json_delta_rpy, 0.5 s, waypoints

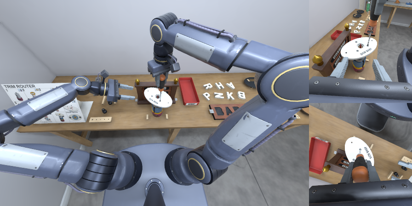R 398 -55 369, 0 -1 -100, -45 89 -1, 29. L 406 102 290, 16 -87 -47, -98 -18 -1, 60. Base. Head -3 56. Camera 42 -3 727, 55 -3 -83, -6 -100 0

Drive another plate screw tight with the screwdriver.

{"right": {"position": {"x": 3.8, "y": -1.0, "z": -2.7}, "rotation": {"roll": 0.9, "pitch": 0.0, "yaw": -61.5}, "grip": 0.00}, "left": {"position": {"x": 0.0, "y": -0.1, "z": 0.1}}, "base": {"forward": 0.0, "left": 0.1, "turn_left": 0.0}}
